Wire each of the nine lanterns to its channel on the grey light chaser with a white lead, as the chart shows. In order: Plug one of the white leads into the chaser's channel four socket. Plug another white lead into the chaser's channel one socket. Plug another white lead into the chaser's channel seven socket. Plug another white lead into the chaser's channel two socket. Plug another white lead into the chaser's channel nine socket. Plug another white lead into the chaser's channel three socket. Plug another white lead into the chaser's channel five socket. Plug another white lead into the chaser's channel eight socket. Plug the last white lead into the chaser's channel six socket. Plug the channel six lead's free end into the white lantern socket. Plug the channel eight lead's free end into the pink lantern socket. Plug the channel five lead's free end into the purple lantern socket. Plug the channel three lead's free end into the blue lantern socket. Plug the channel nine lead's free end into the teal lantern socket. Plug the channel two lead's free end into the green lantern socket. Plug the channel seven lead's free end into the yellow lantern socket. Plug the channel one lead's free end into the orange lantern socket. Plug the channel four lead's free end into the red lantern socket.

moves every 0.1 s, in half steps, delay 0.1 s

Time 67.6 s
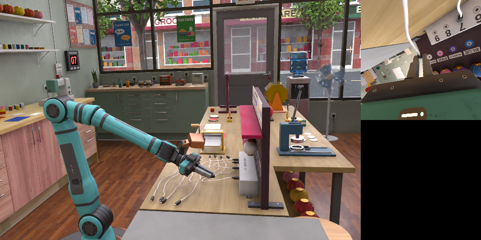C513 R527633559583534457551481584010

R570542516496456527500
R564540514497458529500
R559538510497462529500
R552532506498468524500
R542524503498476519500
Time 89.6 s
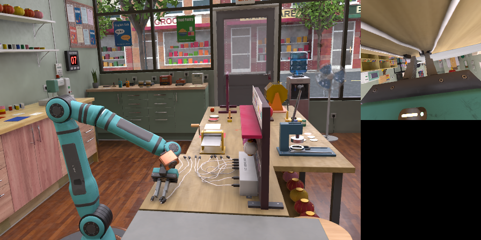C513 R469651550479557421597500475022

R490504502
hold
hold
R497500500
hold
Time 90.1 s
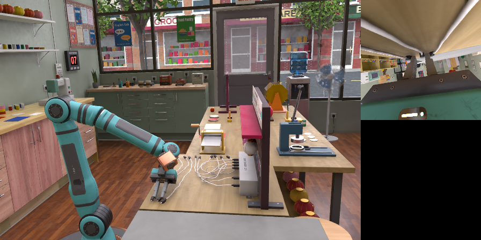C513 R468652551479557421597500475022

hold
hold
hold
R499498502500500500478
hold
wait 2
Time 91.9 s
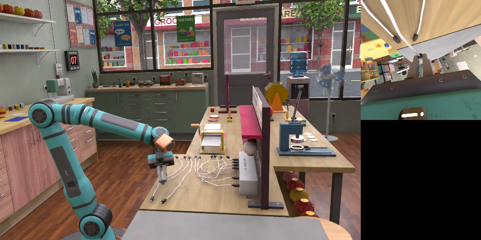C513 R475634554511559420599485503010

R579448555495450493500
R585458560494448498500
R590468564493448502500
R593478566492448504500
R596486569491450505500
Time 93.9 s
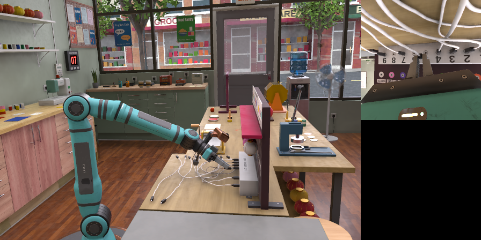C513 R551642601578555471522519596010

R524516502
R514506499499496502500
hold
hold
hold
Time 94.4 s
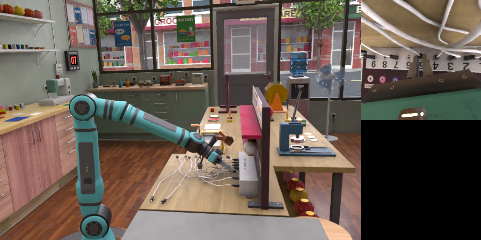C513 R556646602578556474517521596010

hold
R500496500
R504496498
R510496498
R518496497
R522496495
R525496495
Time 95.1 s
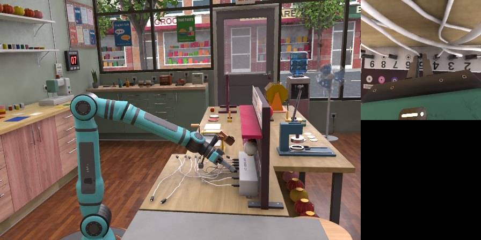C513 R557645601578557474517521596010

R525498495500500497500
R522498495
hold
hold
R519498495
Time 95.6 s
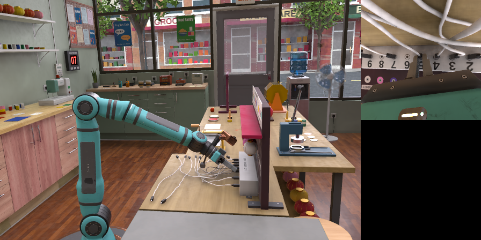C513 R559645601578557474517521596010

hold
hold
R508498496
R498498499
R496498499
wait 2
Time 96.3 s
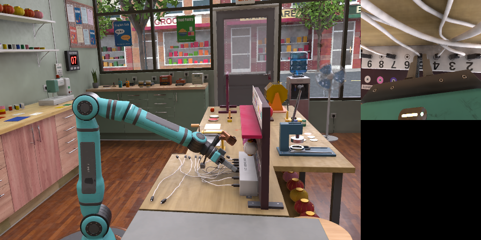C513 R559645601579556474517521596010

hold
R498498499500500500512
hold
hold
hold
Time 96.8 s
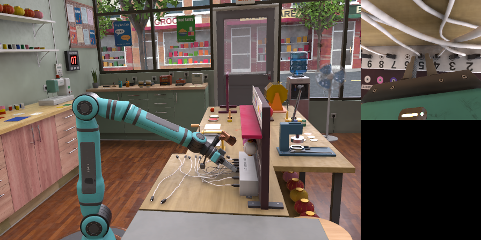C513 R559645601579556474517521596022

R494496501
R492492501
R482486503501502498500
R472480503503506497500
R454474499505514497500
R438470493511522496500
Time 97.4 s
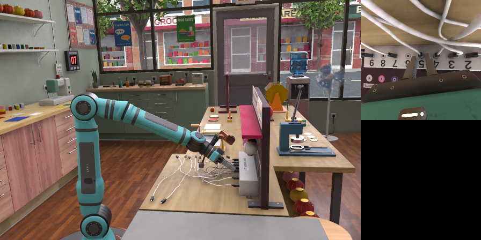C513 R557644602579556474518521596022

R423470483514532496500
R413472470515540497500
R408476461515546497500
R407480452515548497500
R408484448514550496500
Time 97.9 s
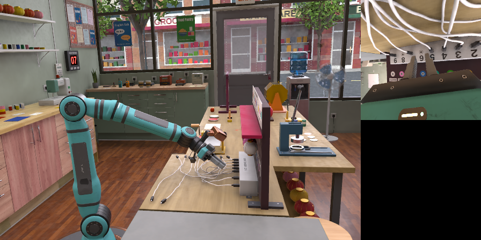C513 R543639598573557462539511592022

R411488445514550496500
R412492443513552497500
R413494442513552497500
R416494441511552496500
R418494443509552495500
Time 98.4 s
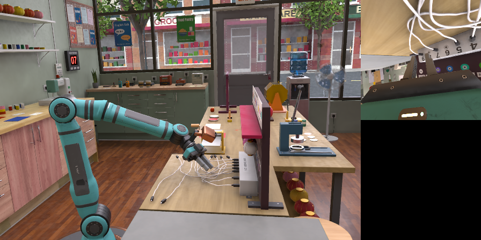C513 R527637588560559446565502576022

R419496441508552496500
R420498442507552498500
R422500441507552498500
R425502443504554498500
R425502443504554498500
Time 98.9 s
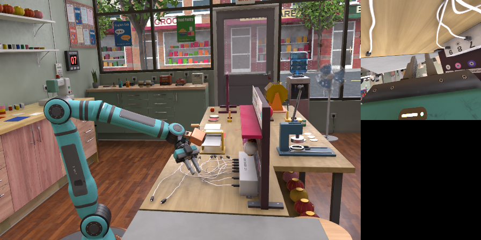C513 R509636575538562432589495545022

R426504445503554500500
R428504446502554501500
R431506446499554502500
R434508445499552502500
R434510448497552503500
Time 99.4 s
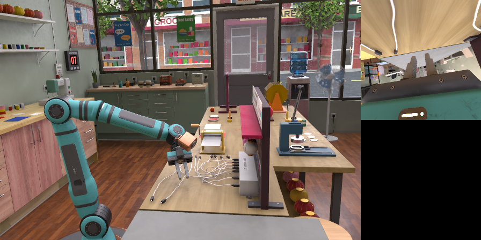C513 R495638564512564424599493510022

R437512448496552505500
R440514450495554506500
R444518451494552508500
R447520454492550509500
R455520458494544511500
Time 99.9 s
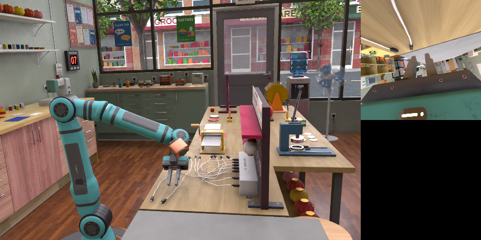C513 R482641554482562424596496474022

R462520461495538509500
R470516467496528507500
R476512475
R483508483497508503500
hold
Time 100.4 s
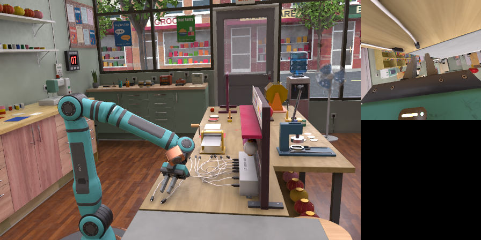C513 R475645546461558429588499452022

R495500496
hold
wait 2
R497506500
R497514500
R499524502500502500500
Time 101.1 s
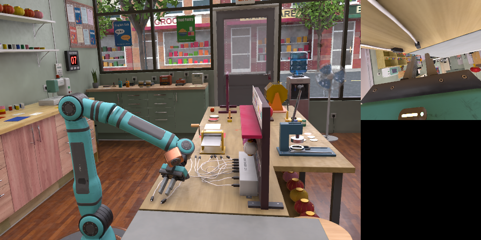C513 R474645545460557429587500450022

R499532502
R497532503
R497528503
hold
hold
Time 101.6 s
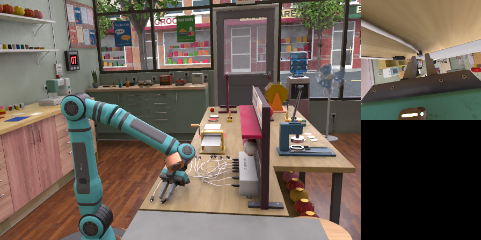C513 R474651546459557429586500450022

hold
hold
R497498500500500500478
hold
hold
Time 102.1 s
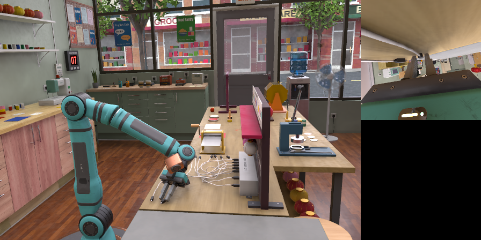C513 R474652546459557429586500450011

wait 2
R498494499
R500490500500498497500
R500480500498494493500
R500472500496490486500
R502464501492482481500
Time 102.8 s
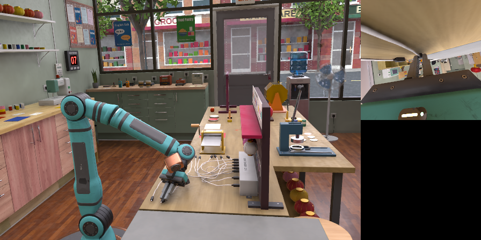C513 R474651546460557429587499451010

R504460501489474475500
R506456502488468474500
R510454503486464473500
R518454507486462473500
R524454509486460473500
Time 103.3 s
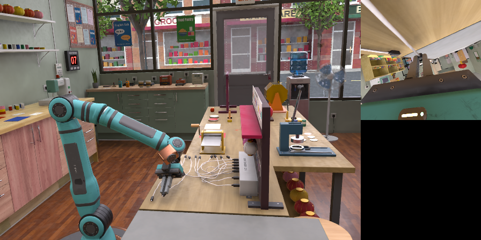C513 R475644546482557420593482467010

R531454513486458473500
R537454515486456476500
R544458518487456479500
R552462522485456480500
R557468526486454483500
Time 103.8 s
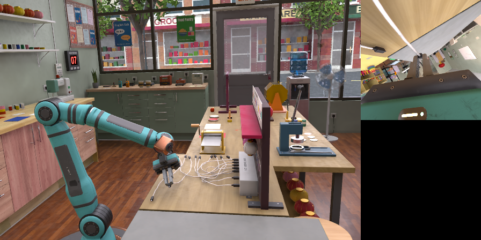C513 R481635548515549414593464496010

R562472528486454486500
R566478531486452489500
R570480532488452490500
R574486533488450493500
R576490534487450494500
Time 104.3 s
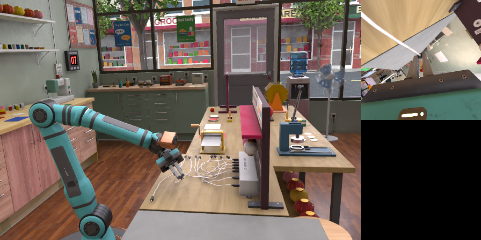C513 R494630553546538420585457529010

R579496536486450499500
R579500536487452503500
R582504536489452504500
R583508535489452507500
R583512535490452510500
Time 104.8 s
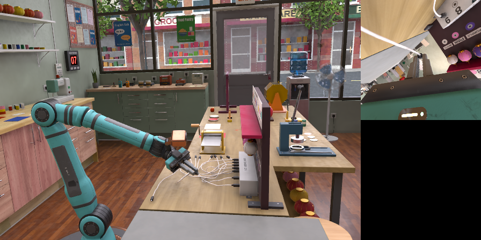C513 R510629560571531436570460559010

R584518533491452514500
R583520532493452515500
R584524530493452518500
R581530528493454521500
R579536526494456523500
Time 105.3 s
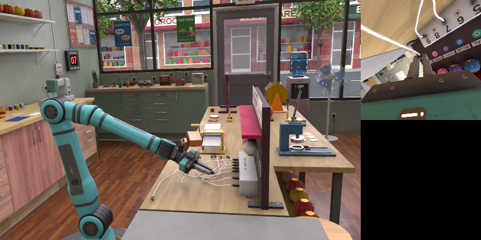C513 R528632567585535461550470581010

R573540521494456523500
R568540517495458525500
R559540513495462525500
R552534509497466523500
R543528504496474520500
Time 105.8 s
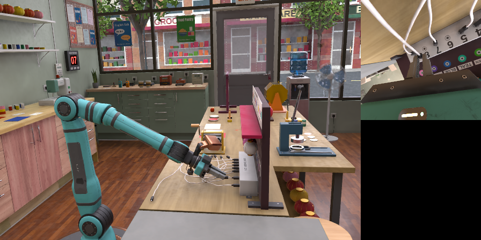C513 R543641571586548485528480594010

R534520500497482516500
R524510499498490509500
R516504500
hold
R503498500
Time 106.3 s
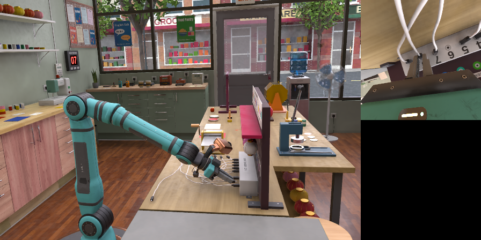C513 R550645572582557494517485597010

hold
hold
R503496500
R508496499
R515498497
R521498497
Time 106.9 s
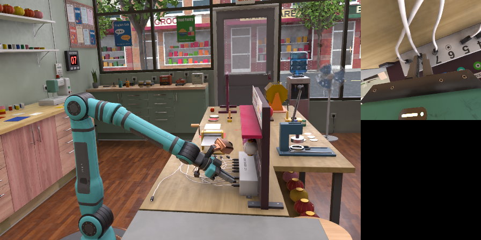C513 R551645572582557494517485597010

R524498496
R525496495
R527498496
R527498496500500497500
hold
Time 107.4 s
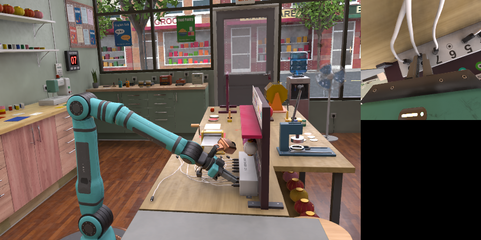C513 R554645571582558495517484597010

R521496497500500497500
hold
hold
hold
hold
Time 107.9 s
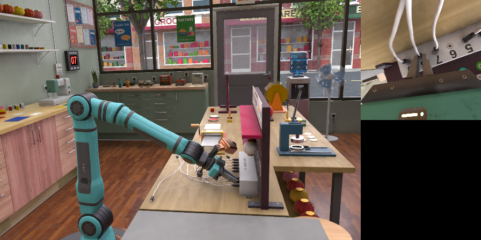C513 R554645571581558496517484597010

R508498499
R500498500
R497498500
hold
hold
hold
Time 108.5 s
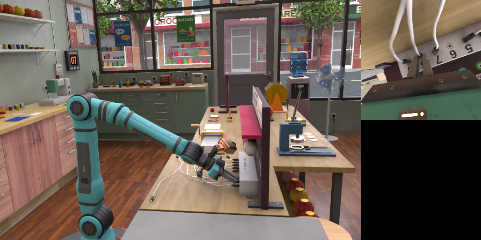C513 R554645571582557496516484597010

R500496500500500500512
hold
hold
R497498500
R494496501
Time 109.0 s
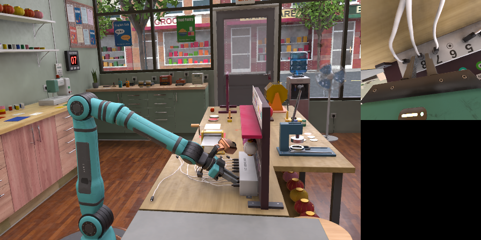C513 R554645571582557496516484597022

R492494501
R483488502500502497500
R473482501498506493500
R456476500499514489500
R438470500500520482500
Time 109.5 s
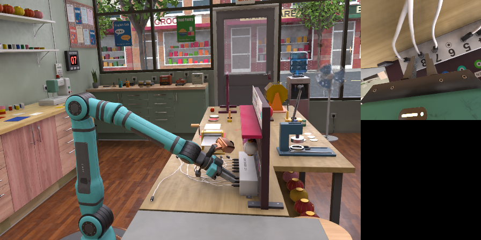C513 R551644571583555494518484597022

R420468499501528477500
R404470497499536476500
R393474492499542476500
R385480488498546477500
R379486486500548482500
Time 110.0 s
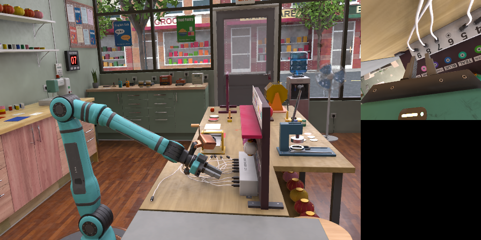C513 R534638571587542475536480591022

R375490485500548484500
R372492485500550487500
R372494485502550491500
R373496484504550495500
R375500482506550499500
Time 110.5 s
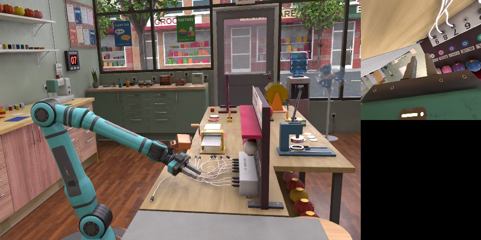C513 R510636568578533447562475574022

R379504481506552505500
R382504480508550509500
R387506480508550512500
R393508479511548515500
R401510478512548517500
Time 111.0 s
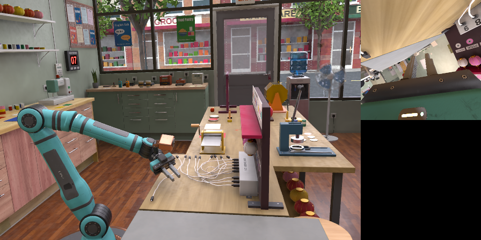C513 R486637564554539426584474548022

R410514478512548520500
R420516478512546523500
R428518477512546526500
R439518476512544526500
R452520473511542527500
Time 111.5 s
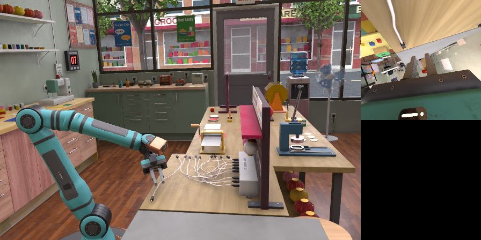C513 R468640559522551417597484517022

R463520472508536525500
R476520473508530522500
R483516473506522515500
R491512477
R494506482
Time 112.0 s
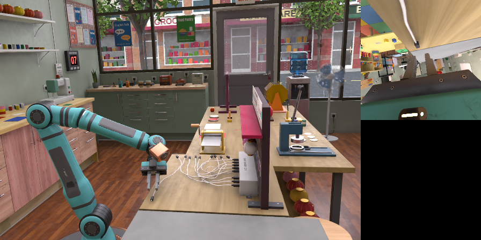C513 R462644553496557418600499495022

hold
hold
hold
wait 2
R497504500
R497512500500502500500
